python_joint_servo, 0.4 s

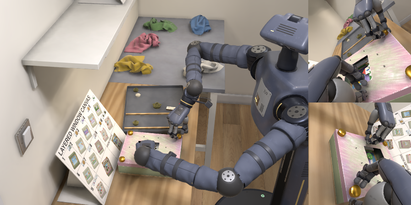R joints 77 45 -92 127 48 -62 52, 442 -65 89, 1 -1 -100, 78 62 0, 28, tips 16 25 124, 24 68 125, 6 67 125, -10 42 56, -22 42 51. L joints 69 32 -73 69 120 -66 -73, 578 72 85, -2 -26 -96, 9 96 -26, 3, tips 15 -38 123, 24 -56 125, 6 -56 125, -10 -40 67, -22 -39 60. Torso joints 660. Base. Camera 624 1170 1165, -5 -81 -59, -100 7 -2
right.servo_j([1.345, 0.784, -1.598, 2.215, 0.833, -1.081, 0.902])
right.gripper.move(0.028)
right.move_thumb(0.016, 0.025, 0.124)
right.move_index(0.024, 0.068, 0.125)
right.move_middle(0.006, 0.067, 0.125)
right.move_ring(-0.010, 0.042, 0.056)
right.move_little(-0.022, 0.042, 0.051)
left.servo_j([1.197, 0.553, -1.273, 1.197, 2.100, -1.155, -1.269])
left.gripper.move(0.003)
left.move_thumb(0.015, -0.038, 0.123)
left.move_index(0.024, -0.056, 0.125)
left.move_middle(0.006, -0.056, 0.125)
left.move_ring(-0.010, -0.040, 0.067)
left.move_little(-0.022, -0.039, 0.060)
torso.move(0.660)
base.move(0.000, 0.000, 0.000)

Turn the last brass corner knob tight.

right.servo_j([1.446, 0.815, -1.677, 2.053, 1.359, -0.795, 0.076])
right.gripper.move(0.031)
right.move_thumb(0.015, 0.024, 0.124)
right.move_index(0.024, 0.070, 0.126)
right.move_middle(0.006, 0.070, 0.125)
right.move_ring(-0.010, 0.041, 0.062)
right.move_little(-0.021, 0.039, 0.057)
left.servo_j([1.181, 0.544, -1.277, 1.171, 2.098, -1.157, -1.291])
left.gripper.move(0.022)
left.move_thumb(0.013, -0.019, 0.126)
left.move_index(0.024, -0.057, 0.125)
left.move_little(-0.021, -0.039, 0.060)
torso.move(0.659)
